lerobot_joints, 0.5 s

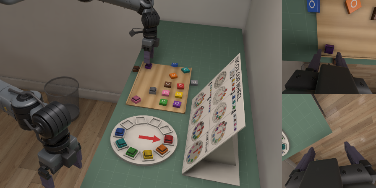R joints -14 -1 3 112 -1 -97 -2, 349 -259 957, 0 0 -100, 0 -100 0, 94. L joints -31 21 42 86 -67 -52 42, 138 550 860, 0 0 -100, 21 -98 0, 46. Torso joints 643. Base. Camera 790 -589 1641, -41 68 -61, 85 53 2
{"right_j1.pos": -14.2, "right_j2.pos": -0.8, "right_j3.pos": 2.5, "right_j4.pos": 111.7, "right_j5.pos": -0.8, "right_j6.pos": -97.5, "right_j7.pos": -1.8, "right_grip.pos": 100, "left_j1.pos": -31.5, "left_j2.pos": 21.0, "left_j3.pos": 42.0, "left_j4.pos": 85.8, "left_j5.pos": -67.3, "left_j6.pos": -51.6, "left_j7.pos": 42.3, "left_grip.pos": 49, "t1.pos": 643.0, "forward.pos": 0.0, "left.pos": 0.0, "turn_left.pos": 0.0}

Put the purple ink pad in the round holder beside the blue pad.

{"right_j1.pos": -14.2, "right_j2.pos": -0.7, "right_j3.pos": 2.5, "right_j4.pos": 111.7, "right_j5.pos": -0.8, "right_j6.pos": -97.5, "right_j7.pos": -1.8, "right_grip.pos": 100, "left_j1.pos": -30.6, "left_j2.pos": 21.3, "left_j3.pos": 38.3, "left_j4.pos": 80.7, "left_j5.pos": -59.3, "left_j6.pos": -49.6, "left_j7.pos": 36.3, "left_grip.pos": 49, "t1.pos": 643.0, "forward.pos": 0.1, "left.pos": -0.1, "turn_left.pos": 0.0}
